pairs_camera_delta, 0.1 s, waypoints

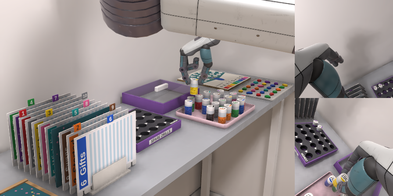R 158 -64 1385, 0 95 33, -98 -6 18, 9, tips 21 36 153, 24 76 155, 9 54 81. L -92 -352 1009, 0 94 33, 82 19 -54, 119, tips 22 14 152, 30 -130 154, 6 -130 154. Camera 1325, 0 -94 -33

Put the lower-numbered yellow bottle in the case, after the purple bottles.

R: position x=-92 y=+14 z=-40 rotation rx=+0.1 ry=+0.7 rz=+0.4 grip=-9 thumb thumb_x=+2 thumb_y=+15 thumb_z=-5 index index_x=+2 index_y=-15 index_z=-5 middle middle_x=+0 middle_y=+1 middle_z=-1 | L: position x=+1 y=+0 z=+0
